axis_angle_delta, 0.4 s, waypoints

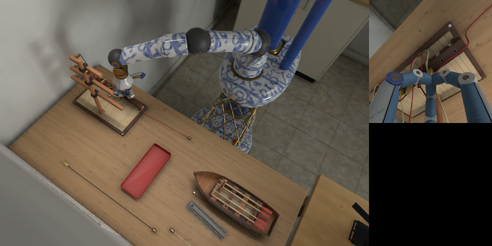R 490 -417 92, 0 1 -100, 94 33 0, 0, tips 0 -4 133, 4 5 133, -6 4 134. Base. Camera 964 157 1152, -42 -22 -88, -55 84 6

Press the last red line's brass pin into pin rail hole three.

position: -0.3 0.1 -1.0; rotation: 0.72 0.63 -0.29 0.2; gripper: 3.3; thumb: 0.0 2.4 -2.2; index: -2.8 -1.8 -3.3; middle: 2.9 -1.8 -3.4
